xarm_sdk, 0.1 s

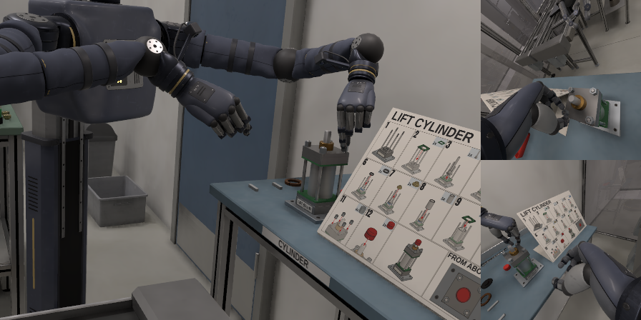R 494 -63 206, 12 70 -71, 99 -17 0, 11, tips 15 28 124, 15 65 125, 6 43 74, -10 40 66, -21 39 60. L 631 163 174, 5 2 -100, -21 98 1, 7, tips 14 -31 124, 16 -60 125, 6 -45 63, -10 -43 56, -22 -42 51. Base. Camera 1055 -956 427, -51 82 -26, 84 54 9
right.set_servo_cartesian([494.2, -63.3, 205.6, 179.9, -45.1, 80.5])
right.set_gripper_position(100)
right.move_thumb(14.7, 27.9, 124.4)
right.move_index(15.0, 65.1, 125.0)
right.move_middle(6.2, 43.2, 73.9)
right.move_ring(-9.6, 40.1, 65.7)
right.move_little(-20.9, 39.2, 59.5)
left.set_servo_cartesian([631.2, 162.6, 173.6, 179.3, 3.3, -168.2])
left.set_gripper_position(61)
left.move_thumb(14.3, -31.0, 124.0)
left.move_index(16.0, -60.5, 124.7)
left.move_middle(6.2, -45.4, 63.1)
left.move_ring(-10.0, -43.4, 55.7)
left.move_little(-21.8, -41.8, 50.8)
base.move(0.0, 0.0, 0.0)

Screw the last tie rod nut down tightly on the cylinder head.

right.set_servo_cartesian([494.3, -63.6, 205.3, 180.0, -45.1, 80.5])
right.set_gripper_position(102)
right.move_thumb(14.8, 27.8, 124.4)
right.move_index(14.9, 65.0, 125.0)
right.move_middle(6.6, 43.4, 73.5)
right.move_little(-21.6, 39.3, 59.5)
left.set_servo_cartesian([631.9, 161.8, 173.4, 180.2, 1.2, -142.7])
left.set_gripper_position(62)
left.move_thumb(14.5, -31.1, 124.0)
left.move_index(16.0, -60.1, 124.6)
left.move_middle(6.1, -44.8, 63.3)
left.move_ring(-10.2, -43.7, 55.4)
left.move_little(-21.4, -41.8, 50.9)
